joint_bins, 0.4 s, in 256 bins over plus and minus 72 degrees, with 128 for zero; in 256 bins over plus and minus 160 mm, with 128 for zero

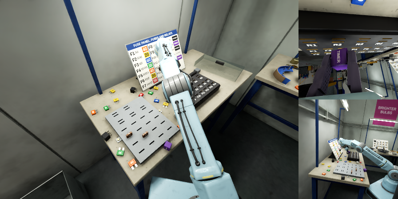R joints -27 62 -27 36 -56 132 68, 676 131 91, -20 -56 -80, 95 -31 -3, 27. Torso joints 425. Base. Head 9 46. Camera 20 198 551, 69 11 -71, 16 -99 0

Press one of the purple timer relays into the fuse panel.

125 123 132 145 117 97 83 3 128 128 128 128 128 128
